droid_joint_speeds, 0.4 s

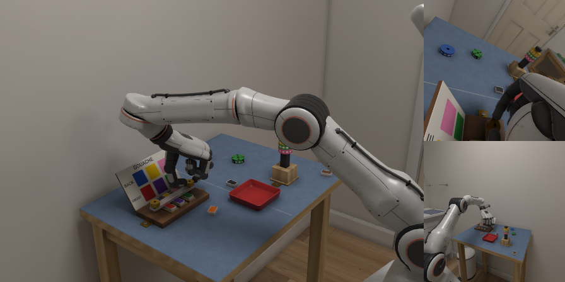R joints -27 45 55 -76 132 81, 664 179 40, 0 0 -100, -23 -97 0, 7, tips 21 46 154, 26 85 156, 9 64 89, -15 61 79, -31 59 72. Torso joints 340. Camera -340 874 739, 72 -56 -42, -62 -78 -3

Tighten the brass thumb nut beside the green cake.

[0.00, 0.00, -0.01, -0.01, 0.02, -0.02, 0.94, -0.024, -0.056, 0.025, -0.007, 0.049, 0.026, 0.000, 0.000, 0.000, 0.000, 0.000, 0.000, 0.000, 0.000, 0.000, 0.000]
